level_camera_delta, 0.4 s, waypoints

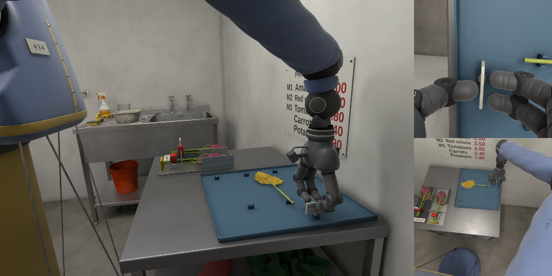R 268 324 537, 0 100 -1, -13 1 99, 12, tips 0 -17 159, 15 17 160, -15 17 160. Base. Camera 368, -1 23 97, 100 6 0

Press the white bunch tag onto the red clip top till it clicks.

R500519499500500500488t500505500i500492500m500492500
